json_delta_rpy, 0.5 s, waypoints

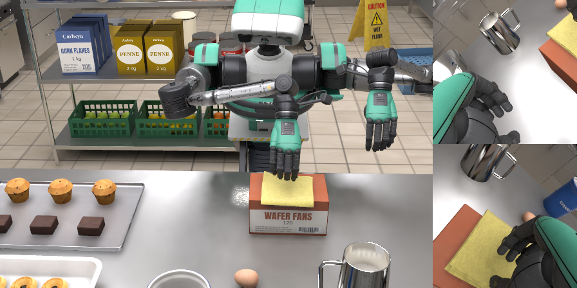R 536 57 147, -1 -1 -100, 100 0 -1, 28, tips 15 25 125, 21 69 126, 4 67 125, -13 68 122, -28 69 110. L 465 265 197, 0 -1 -100, -100 10 0, 27, tips 15 -26 124, 21 -67 125, 4 -68 125, -12 -69 122, -27 -71 110. Camera 1702 -12 872, -87 -9 -48, -8 100 -4

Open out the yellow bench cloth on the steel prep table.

{"right": {"position": {"x": 3.3, "y": -0.2, "z": -13.6}, "rotation": {"roll": 0.0, "pitch": -0.1, "yaw": 0.0}, "grip": 0.32, "thumb": {"thumb_x": 0.1, "thumb_y": -1.4, "thumb_z": 0.0}, "index": {"index_x": 0.0, "index_y": 0.9, "index_z": -0.9}, "middle": {"middle_x": 0.0, "middle_y": 2.8, "middle_z": 0.0}, "ring": {"ring_x": 0.0, "ring_y": 2.5, "ring_z": 0.0}, "little": {"little_x": 0.7, "little_y": 3.7, "little_z": 0.1}}, "left": {"thumb": {"thumb_x": 0.1, "thumb_y": 0.3, "thumb_z": 0.1}, "index": {"index_x": 0.0, "index_y": -0.2, "index_z": 0.0}, "middle": {"middle_x": 0.0, "middle_y": -0.9, "middle_z": 0.0}, "ring": {"ring_x": 0.0, "ring_y": -0.8, "ring_z": 0.1}, "little": {"little_x": 0.1, "little_y": 0.2, "little_z": 0.0}}}
